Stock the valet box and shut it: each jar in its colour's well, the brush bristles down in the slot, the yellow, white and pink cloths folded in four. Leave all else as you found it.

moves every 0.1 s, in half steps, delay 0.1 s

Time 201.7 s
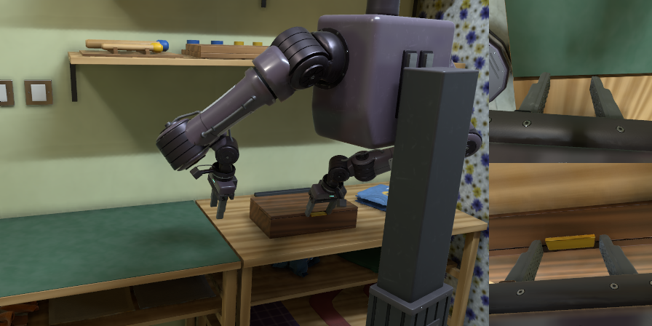C515 R569638623483587546406500465074e662560582 L484625584487596526464471588050e471551493

R501496493
R504482484497500500500
R508464474
R513442466499500499500
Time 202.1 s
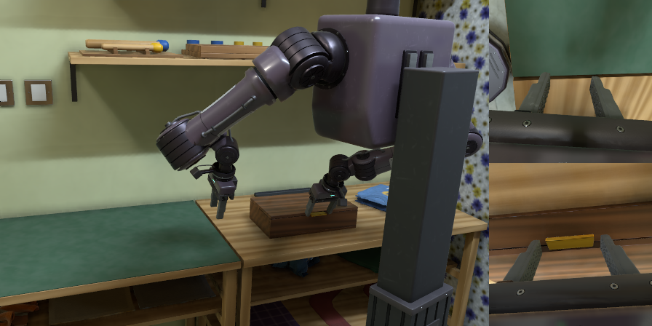C515 R569638622483587546406500465074e663560581 L484625584487596526464471588050e471551493

R514428461
R513436466
R511454474
R505476486
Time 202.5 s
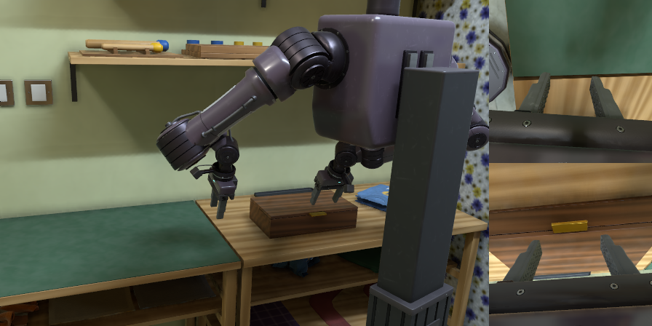C515 R572623614483588545406500465074e669554583 L484625584487596526464471588050e471551493

hold
hold
R501500499
hold
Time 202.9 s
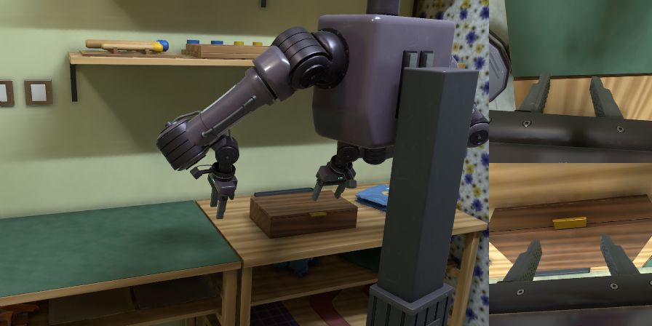C515 R572620613483588545406500465074e669553584 L484625584487596526464471588050e471551493

hold
hold
hold
hold
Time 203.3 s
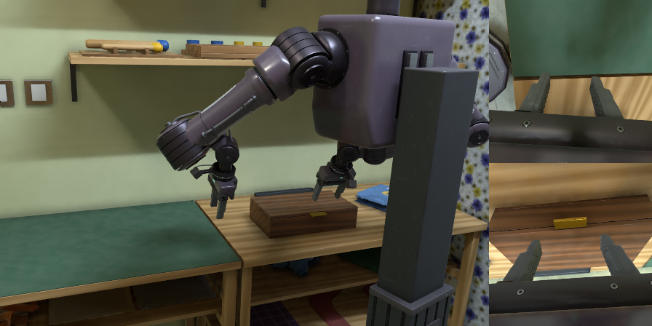C515 R572620613483588545406500465074e670553584 L484625584487596526464471588050e471551493

hold
hold
hold
hold
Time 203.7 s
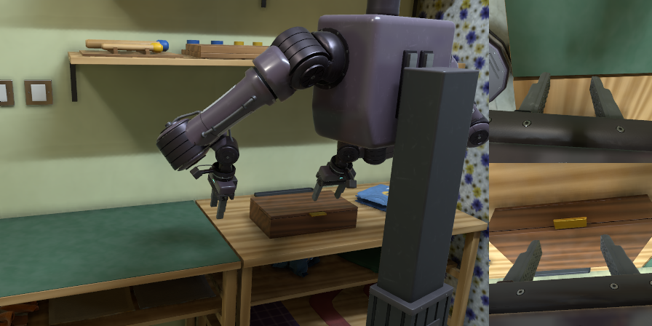C515 R572620613483588545406500465074e670553584 L484625584487596526464471588050e471551493

done
